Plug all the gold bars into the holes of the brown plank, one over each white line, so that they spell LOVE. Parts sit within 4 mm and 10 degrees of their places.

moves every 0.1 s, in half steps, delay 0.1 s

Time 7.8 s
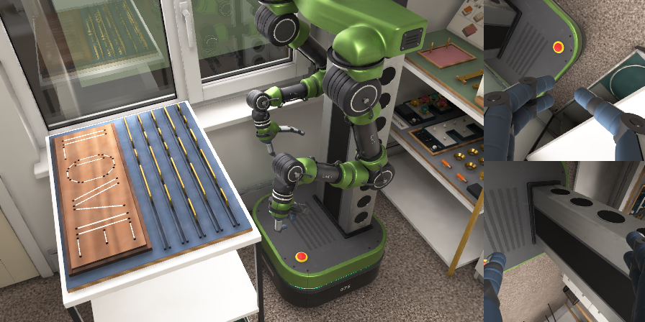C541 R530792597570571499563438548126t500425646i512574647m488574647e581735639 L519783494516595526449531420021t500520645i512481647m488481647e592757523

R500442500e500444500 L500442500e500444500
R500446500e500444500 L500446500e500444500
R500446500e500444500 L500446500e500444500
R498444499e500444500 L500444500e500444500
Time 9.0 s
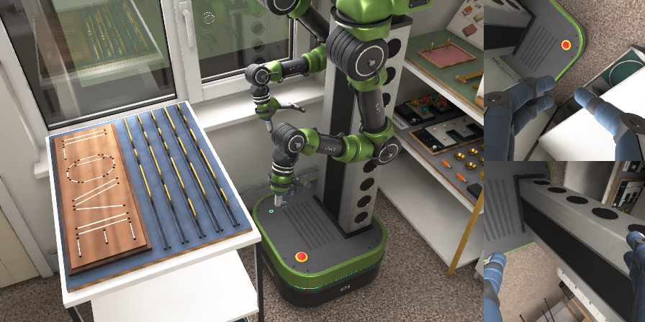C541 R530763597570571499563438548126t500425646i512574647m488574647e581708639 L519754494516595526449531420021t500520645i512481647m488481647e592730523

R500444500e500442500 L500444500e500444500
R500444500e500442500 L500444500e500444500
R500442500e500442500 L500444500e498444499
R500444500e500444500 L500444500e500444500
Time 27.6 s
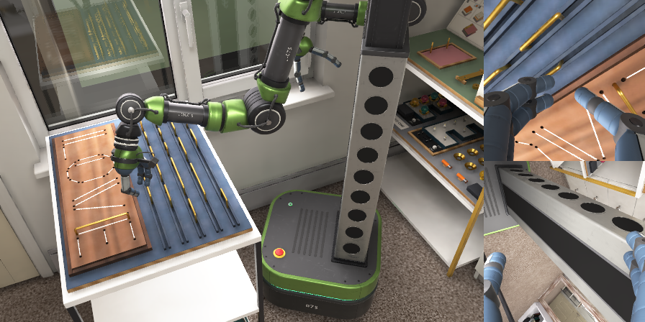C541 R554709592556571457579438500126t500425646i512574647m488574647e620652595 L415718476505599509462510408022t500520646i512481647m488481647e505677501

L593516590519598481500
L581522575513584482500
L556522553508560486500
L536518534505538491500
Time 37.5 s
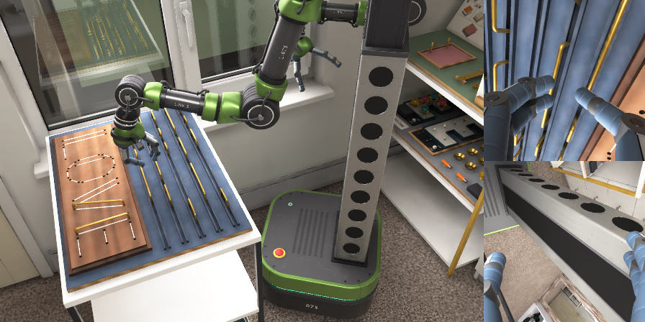C541 R554709592556571457579438500126t500425646i512574647m488574647e620652595 L415721508525596514417529452022t500520645i512481646m488481646e501676506

L516510519501518498500
L507506507
hold
hold
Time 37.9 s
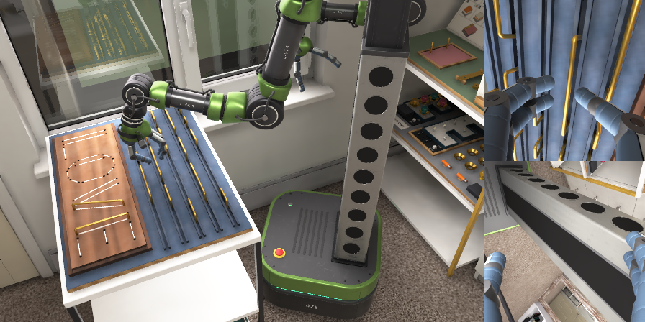C541 R554709592556571457579438500126t500425646i512574647m488574647e620652595 L420723513529595510411530467022t500520645i512481646m488481646e504677507

hold
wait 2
L501510503t500495500i500504500m500504500
L500522504
L501526506m500504500
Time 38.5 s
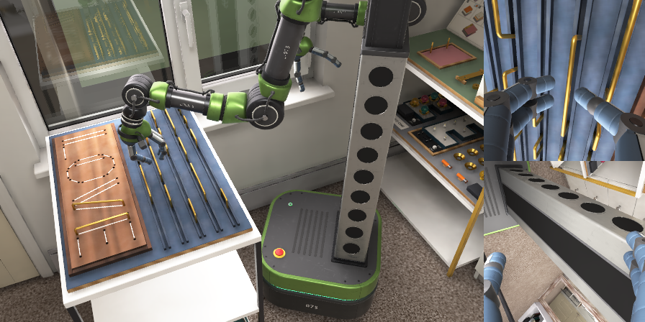C541 R554709592556571457579438500126t500425646i512574647m488574647e620652595 L419724513529595510411530467021t500520645i512482646m488482646e504677506

L501522503t500495500i500504500m500505500
Lt500495500i500504500
L502506501i500504500m500505500
Lt500495500i500504500m500505500
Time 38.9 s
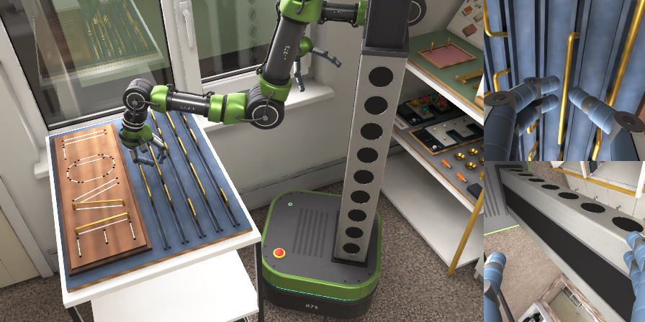C541 R554709592556571457579438500126t500425646i512574647m488574647e620652595 L419728514529595510411531467008t500513645i512487646m488488646e505677507

L502500501t500495500i500504500m500505500
Lt500495500i500504500m500505500
L500496500t500499500i500499500m500501500
L502486501t500496498i500503499m500504498
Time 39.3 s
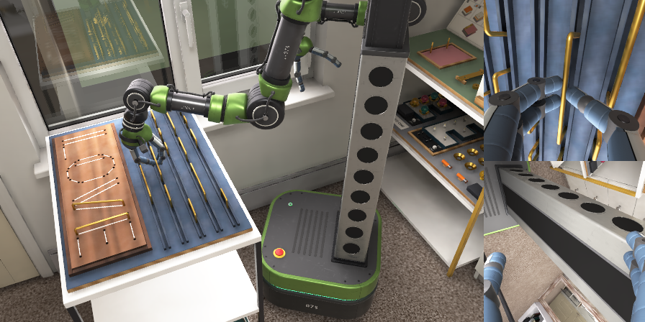C541 R554709592556571457579438500126t500425646i512574647m488574647e620652595 L419728514529595510411530467003t500510646i512490647m488490647e505677507

L502472501t500492495i500506497m500507496
L500452500t500489494i500509496m500509495
L498438499501496498500i500508497m500509496
L491436492501484498500t500490496
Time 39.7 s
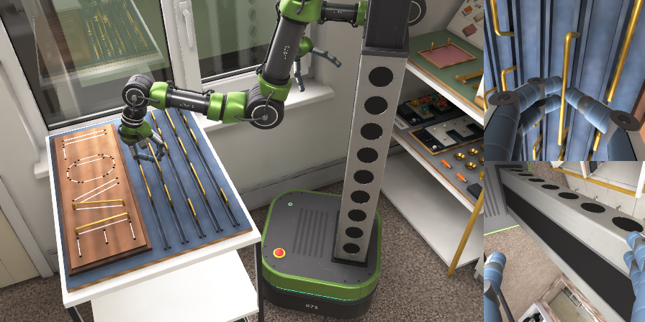C541 R554709592556571457579438500126t500425646i512574647m488574647e620652595 L419723514529595510411530467001t500509645i512490646m488491646e504677507

L477446484501466498500
L456466473500438500500i500508497
L437482461500410500500
L421494454500388500500
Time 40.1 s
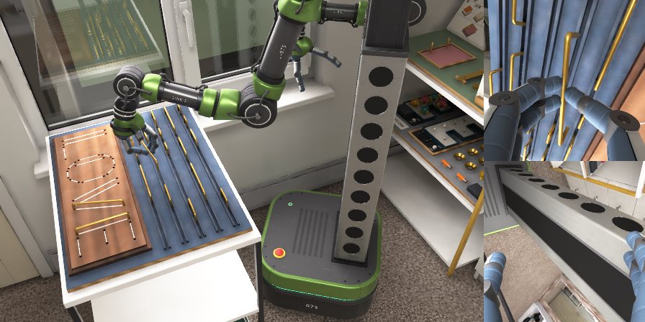C541 R554709592556571457579438500126t500425646i512574647m488574647e620652595 L415715511526595517420531448001t500509645i512490646m488491646e499676506

L412498448500376500500
L407498445500370500500
L407498445497368501500
L407498445497366501500
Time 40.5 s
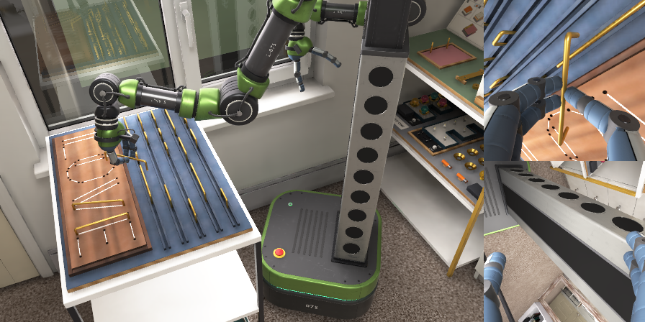C541 R554709592556571457579438500126t500425646i512574647m488574647e620652595 L400715504510595531471532410001t500508645i512490646m488491646e487671504

L410498447497370501500
L419496453497382501500
L431496460499400502500
L454496472500428500500
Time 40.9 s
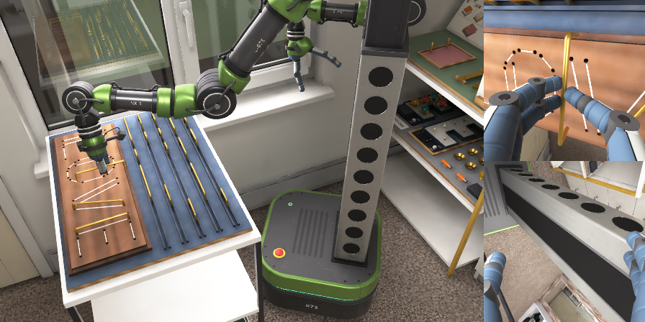C541 R554709592556571457579438500126t500425646i512574647m488574647e620652595 L385715495488595529537531412001t500508645i512490646m488491646e473662501

L473498483500454500500
L489498491
hold
L500498500
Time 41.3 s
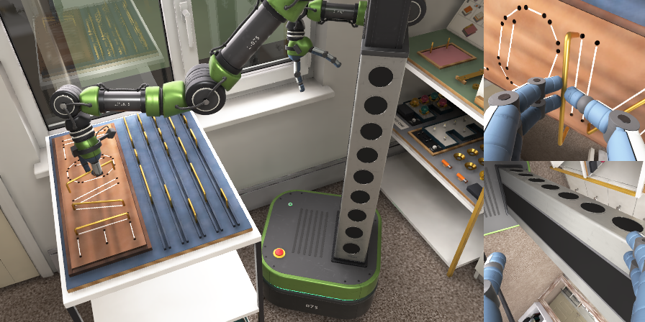C541 R554709592556571457579438500126t500425646i512574647m488574647e620652595 L380715492482595525558531425001t500508645i512490646m488491646e466657499

hold
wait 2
L502510501502502504500
L503522499504504505500
L503534499506504506500
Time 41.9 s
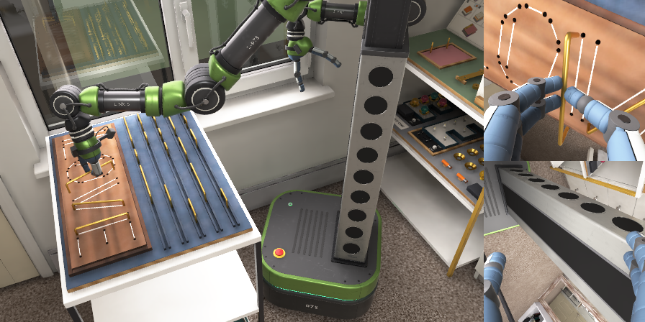C541 R554709592556571457579438500126t500425646i512574647m488574647e620652595 L380715492481595525558531425001t500508645i512490646m488491646e466657499

L504538498
L503534499
L503528499
L502520501
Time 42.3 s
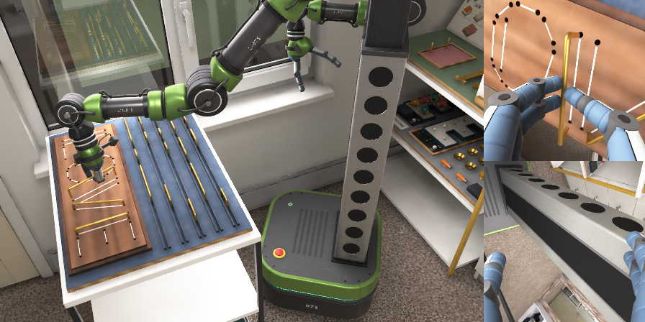C541 R554709592556571457579438500126t500425646i512574647m488574647e620652595 L380721492479594528556534425001t500508645i512490646m488491646e467658499

L502518501
hold
L502506501
Lt500491496i500509496
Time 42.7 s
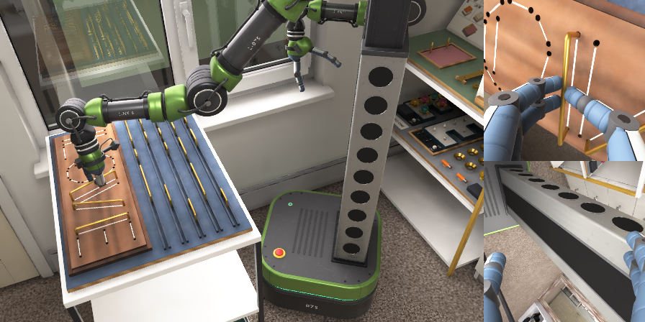C541 R554709592556571457579438500126t500425646i512574647m488574647e620652595 L380724492479594528556535425001t500508645i512490646m488491646e467658499

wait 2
Lt500493497i500507497m500506498
Lt500498499i500502499m500502499
L504488498t500501500i500499500m500499500
L505480496t500502500i500498500m500498500
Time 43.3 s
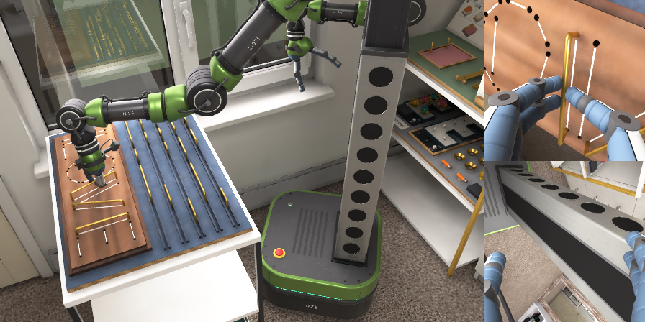C541 R554709592556571457579438500126t500425646i512574647m488574647e620652595 L380725492479594528556535425002t500509645i512490646m488491646e467658499

L506480494t500503500i500497500m500497500
Li500497500m500497500
Lt500503500i500498500
hold
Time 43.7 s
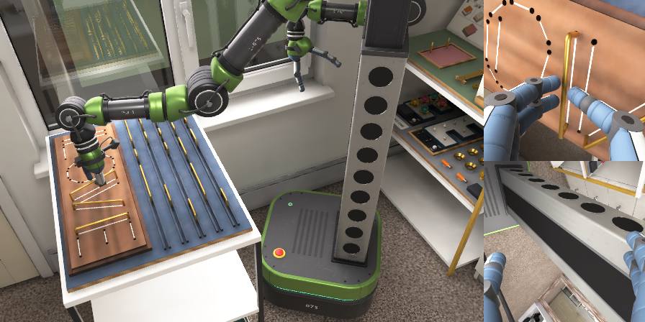C541 R554709592556571457579438500126t500425646i512574647m488574647e620652595 L380722491479594528556535425008t500512645i512487646m488487647e468658498

L502498501t500502500
hold
L501496503493498496500t500496500i500504500m500505500
L499494506481496486500
L498494508475496483500i500504500m500505500
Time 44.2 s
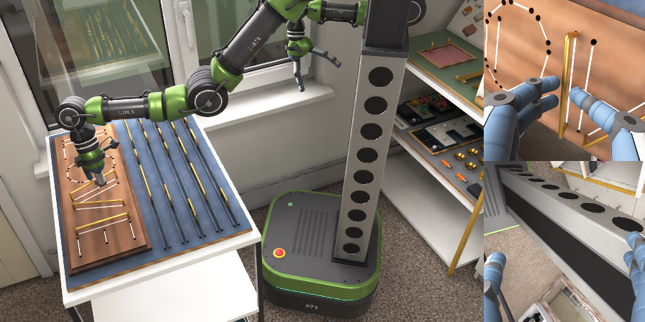C541 R554709592556571457579438500126t500425646i512574647m488574647e620652595 L380722491480594526557533425008t500513645i512488646m488488647e467658498

Lt500496500i500504500m500505500
L500502504t500496500i500504500m500505500
L502510501t500496500i500504500
L504520500t500499500i500501500m500501500
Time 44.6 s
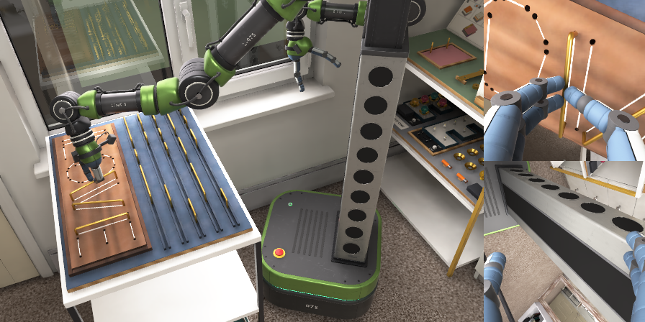C541 R554709592556571457579438500126t500425646i512574647m488574647e620652595 L380722492487598517560521423000t500509645i512492646m488493647e463654501

L504528500t500490495i500507497m500508496
L504526500500498500500t500492497m500507497
Lt500496499i500503499m500505499
Lt500497499m500504499
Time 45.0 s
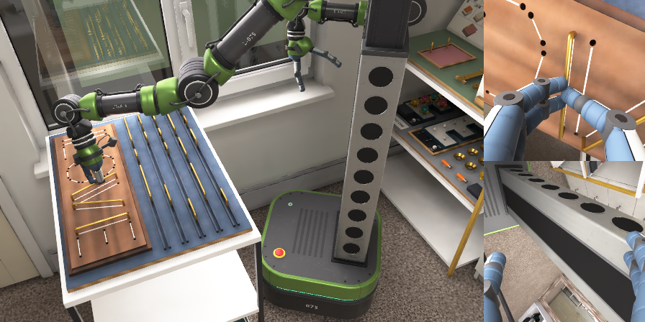C541 R554709592556571457579438500126t500425646i512574647m488574647e620652595 L380725492486598516560521423000t500505644i512495645m488495646e462653501

L504518500
hold
hold
L504508500t500498499m500503499
L504498500t500499500i500501500m500501500
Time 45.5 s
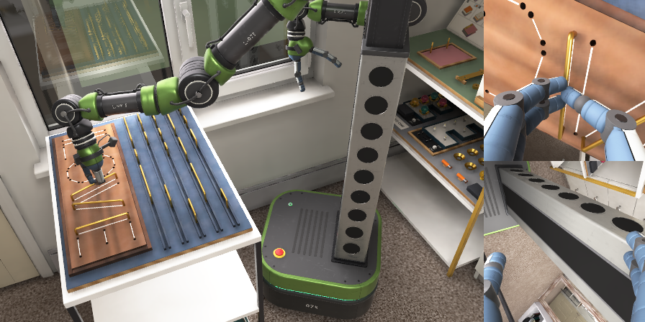C541 R554709592556571457579438500126t500425646i512574647m488574647e620652595 L380725492486598516560522423000t500505644i512495646m488495646e462653501

L506486501t500501500i500499500m500499500
L509476505501504498500t500502500i500498500m500498500
L523466516501516498500t500504500i500496500m500496500
L543462533502534501500t500511500i500489500m500489500
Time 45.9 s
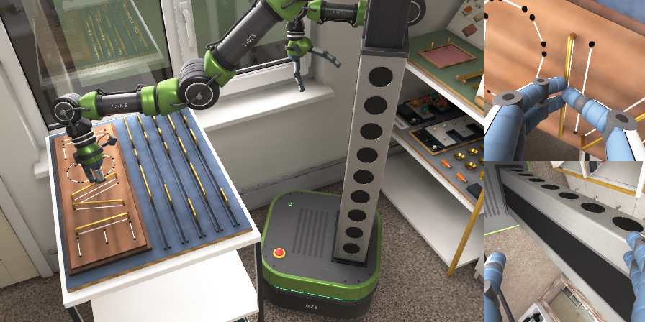C541 R554709592556571457579438500126t500425646i512574647m488574647e620652595 L380723492487598517560521423000t500506644i512493646m488494646e463654501

L579472562503564502500t500512501i500489501m500488501
L610486589503590502500t500510501i500491501
L639494611506612501500
L653498622506626501500
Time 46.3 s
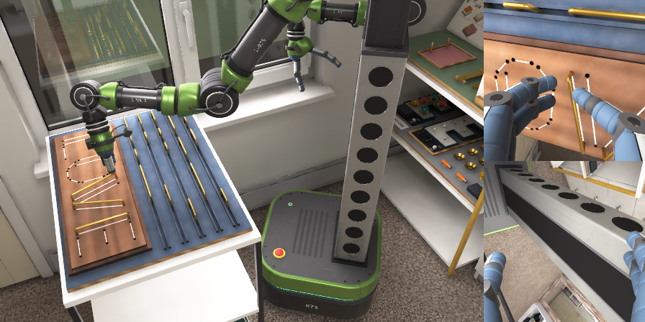C541 R554709592556571457579438500126t500425646i512574647m488574647e620652595 L393719502493597522529523407018t500518645i512483646m488483647e475664505

L660498629507632500500
L662500630507634497500t500501500i500499500
L662504630507634497500
L659510628506630494500
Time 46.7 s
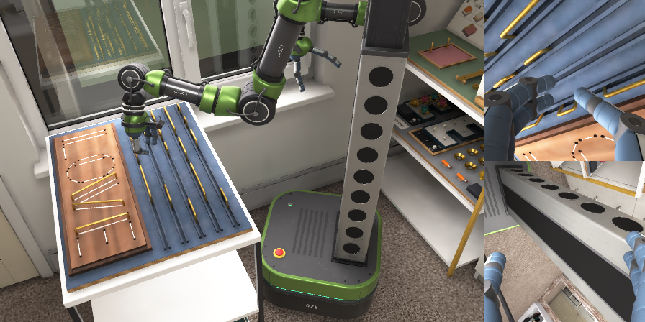C541 R554709592556571457579438500126t500425646i512574647m488574647e620652595 L418719523511596524460526412021t500520645i512482647m488482647e500676509

L643518616506618494500
L620522599505600496500
L584522570505572496500
L553518544504544498500
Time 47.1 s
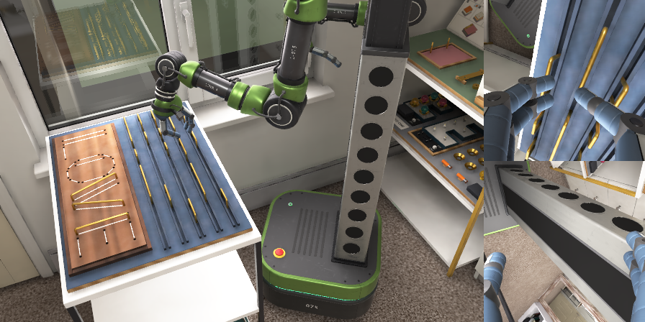C541 R554709592556571457579438500126t500425646i512574647m488574647e620652595 L441721541526596514416529454021t500520645i512481647m488482647e518679509

L525512520
L511506509501508498500
L503504502
hold
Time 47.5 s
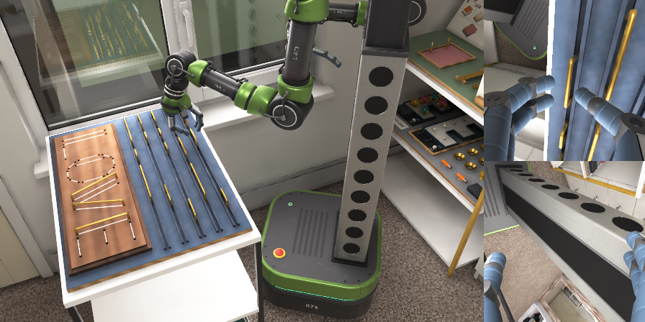C541 R554709592556571457579438500126t500425646i512574647m488574647e620652595 L446723545528595511411530466021t500520645i512481647m488482647e522680508

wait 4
L500500500
hold
hold
L500512500t500495500i500505500m500506500
L502524501
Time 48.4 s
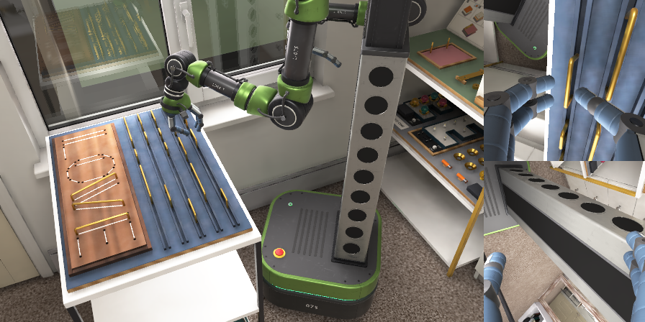C541 R554709592556571457579438500126t500425646i512574647m488574647e620652595 L446724545529595511411531466021t500520645i512481647m488482647e521680508

L503528499i500505500
L503522499t500495500i500505500m500506500
Lt500495500i500505500m500506500
L500506500t500495500i500505500m500506500
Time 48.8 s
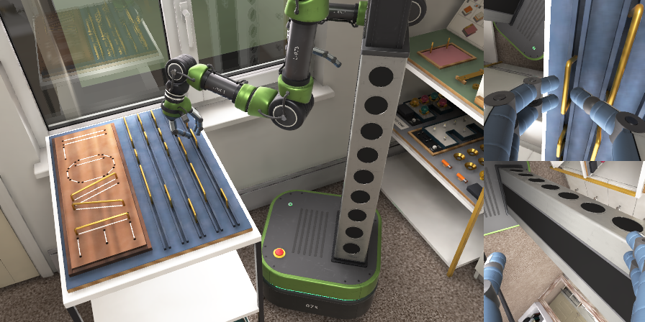C541 R554709592556571457579438500126t500425646i512574647m488574647e620652595 L446727545529595511411531466011t500515645i512486647m488488647e522680507

Lt500495500i500506500m500506500
Lt500501500i500506500m500501499
Lt500499500i500501500m500503499
L500498500t500495498i500503498m500506498
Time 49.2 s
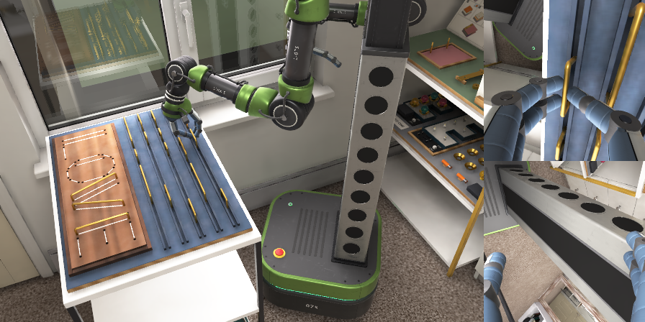C541 R554709592556571457579438500126t500425646i512574647m488574647e620652595 L446728545529595511411531466003t500511646i512491647m488491648e522680507

L500486500t500490496i500505497m500508497
L500472500t500488494i500508496m500509496
L500452500t500489495m500509496
L498438496500498500500m500509496
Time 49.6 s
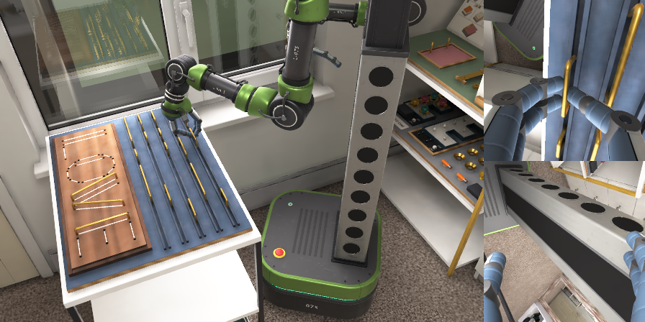C541 R554709592556571457579438500126t500425646i512574647m488574647e620652595 L446726545529595511411531466001t500510645i512492647m488493647e522680507

L481436486500488500500
L457446471500472500500m500509496
L416466446500448500500
L380482424500424500500
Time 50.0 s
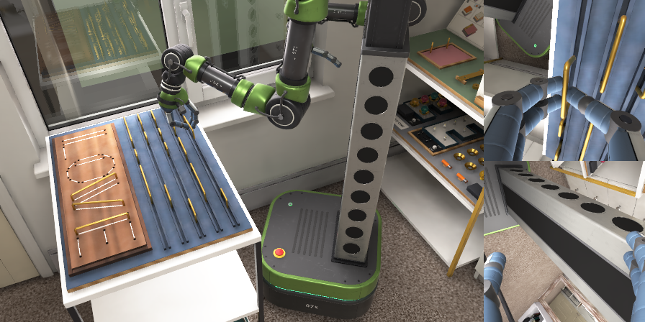C541 R554709592556571457579438500126t500425646i512574647m488574647e620652595 L443717544528595513413531462000t500509645i512492646m488493647e519679509

L349494405500406500500
L334498396500396500500
L328498390500390500500
L325498388499388502500
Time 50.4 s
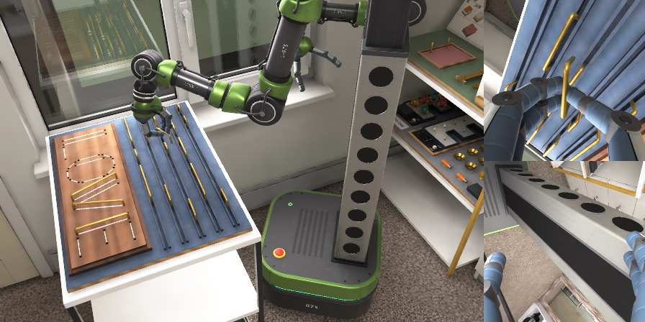C541 R554709592556571457579438500126t500425646i512574647m488574647e620652595 L425715533521595523434531431000t500509645i512492646m488493647e503676511

L325498388497388501500
L330496391497392501500
L347496401497402501500
L372496417499416502500
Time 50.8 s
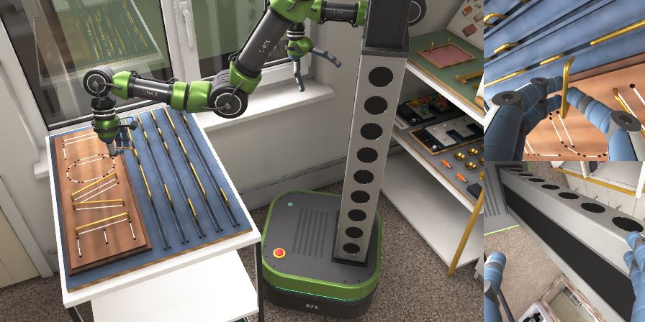C541 R554709592556571457579438500126t500425646i512574647m488574647e620652595 L392715513503595532494532405000t500509645i512492646m488493647e478666508

L411496443499440502500
L446496465499462502500
L474496484
hold
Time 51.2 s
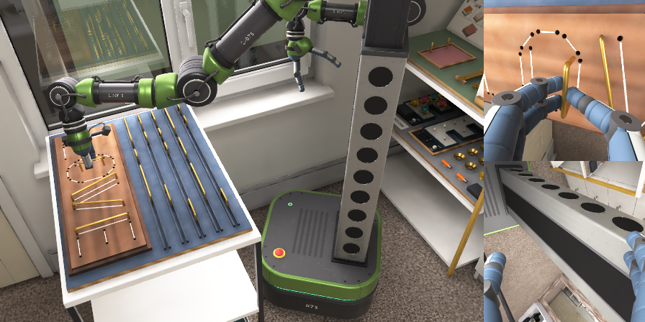C541 R554709592556571457579438500126t500425646i512574647m488574647e620652595 L374715502490595530531531410000t500509645i512492646m488493647e461652503

hold
L502498501
hold
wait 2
Li500509496
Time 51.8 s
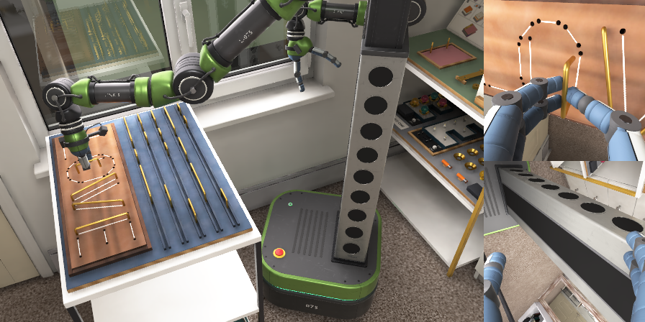C541 R554709592556571457579438500126t500425646i512574647m488574647e620652595 L373715501489595529533531411000t500509645i512492646m488493647e460651503

L503496502
hold
hold
hold
L503512502494500501500
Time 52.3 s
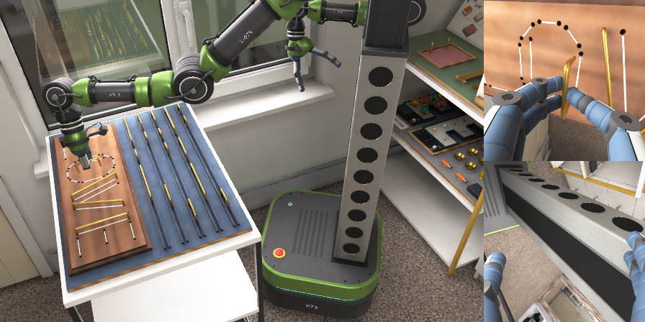C541 R554709592556571457579438500126t500425646i512574647m488574647e620652595 L373715501489595529533531411000t500509645i512492646m488493647e460651503

L502526504492502502500
L502538504489502503500
L501540503492502502500
L502536501
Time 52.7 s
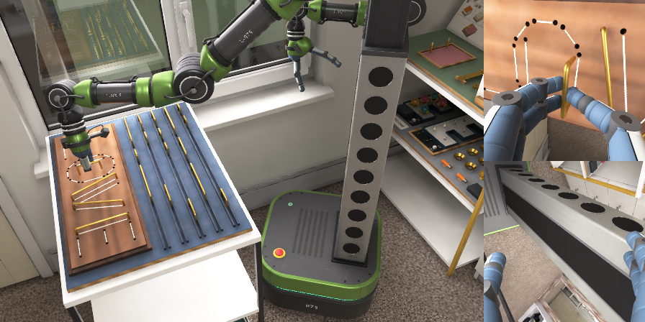C541 R554709592556571457579438500126t500425646i512574647m488574647e620652595 L373718502489596526532528410000t500509645i512492646m488493647e460651504

L502528501
L502520501
L503516499
hold
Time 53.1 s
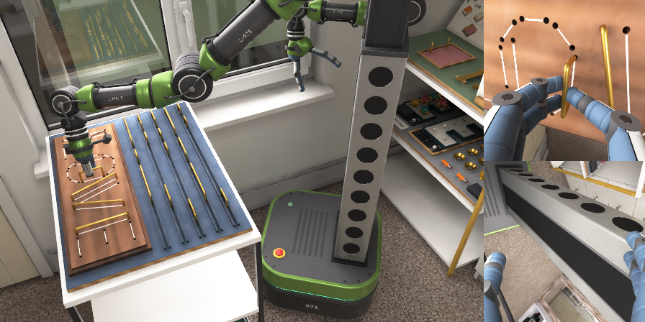C541 R554709592556571457579438500126t500425646i512574647m488574647e620652595 L373723502489596524532526409000t500509645i512492646m488493647e459651505

hold
Li500504499
L502498501i500503499
hold
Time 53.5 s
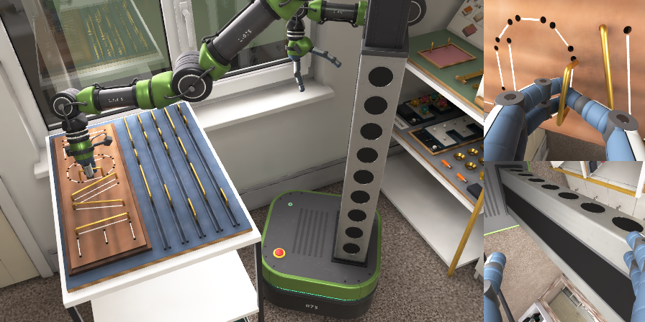C541 R554709592556571457579438500126t500425646i512574647m488574647e620652595 L373725502488596524532526409000t500505643i512497645m488497645e459651505

Lm500505498
hold
L502498501502498497500i500504498
L501500503502496492500
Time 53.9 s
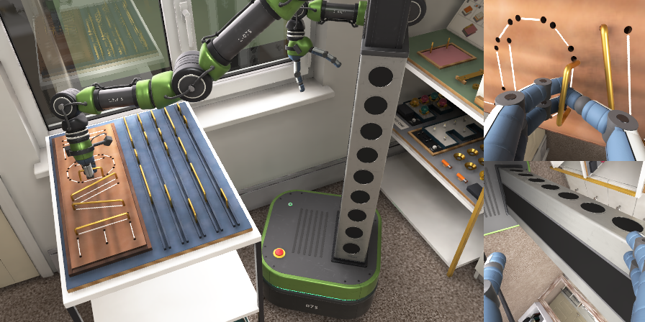C541 R554709592556571457579438500126t500425646i512574647m488574647e620652595 L373725502488596524532526409000t500505643i512497645m488497645e459651505

L500502504504492490500
L500504504505492489500
L500502504505492489500
hold
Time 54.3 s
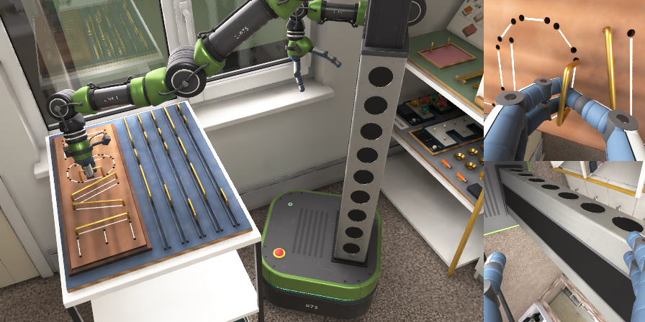C541 R554709592556571457579438500126t500425646i512574647m488574647e620652595 L373726502492596525536527411000t500505643i512497645m488497645e455646504

hold
L504498500501498498500
hold
hold
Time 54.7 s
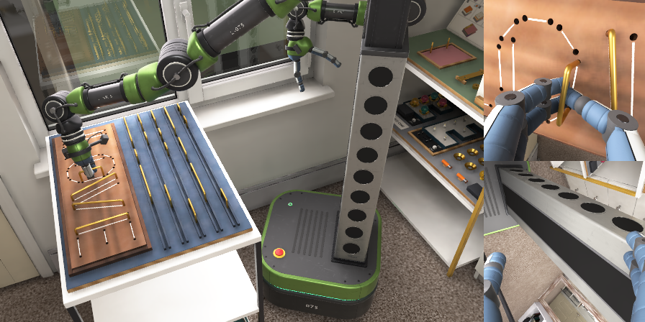C541 R554709592556571457579438500126t500425646i512574647m488574647e620652595 L373726503495596527539526412000t500505643i512497645m488497645e451641504

L502498501
hold
hold
hold
